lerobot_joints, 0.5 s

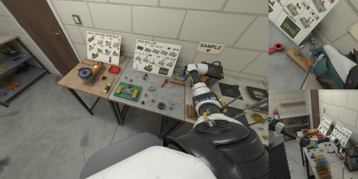R joints 27 47 49 39 -50 2, 462 -685 74, 0 0 -100, 86 -50 0, 30, tips 15 25 124, 24 69 125, 6 70 125, -10 40 66, -21 39 60. Torso joints 456. Base. Head -22 52. Camera 61 -35 701, 57 -23 -79, -38 -93 0
{"j1.pos": 27.0, "j2.pos": 47.1, "j3.pos": 48.9, "j4.pos": 39.5, "j5.pos": -49.9, "j6.pos": 1.9, "grip.pos": 31, "thumb_x.pos": 14.9, "thumb_y.pos": 24.8, "thumb_z.pos": 124.2, "index_x.pos": 23.6, "index_y.pos": 69.4, "index_z.pos": 125.1, "middle_x.pos": 6.5, "middle_y.pos": 69.6, "middle_z.pos": 124.9, "ring_x.pos": -9.8, "ring_y.pos": 40.1, "ring_z.pos": 66.0, "little_x.pos": -21.3, "little_y.pos": 39.2, "little_z.pos": 59.6, "t1.pos": 455.9, "forward.pos": 0.0, "left.pos": 0.0, "turn_left.pos": 0.0, "pan.pos": -22.1, "tilt.pos": 52.0}

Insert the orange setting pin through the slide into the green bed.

{"j1.pos": 26.6, "j2.pos": 47.0, "j3.pos": 49.7, "j4.pos": 39.1, "j5.pos": -50.1, "j6.pos": 2.5, "grip.pos": 31, "thumb_x.pos": 15.1, "thumb_y.pos": 24.6, "thumb_z.pos": 124.1, "index_x.pos": 23.6, "index_y.pos": 69.5, "index_z.pos": 125.1, "middle_x.pos": 6.5, "middle_y.pos": 69.0, "middle_z.pos": 124.8, "ring_x.pos": -9.8, "ring_y.pos": 40.1, "ring_z.pos": 66.0, "little_x.pos": -21.0, "little_y.pos": 39.2, "little_z.pos": 59.7, "t1.pos": 455.9, "forward.pos": 0.0, "left.pos": -0.1, "turn_left.pos": 0.0, "pan.pos": -22.0, "tilt.pos": 52.0}
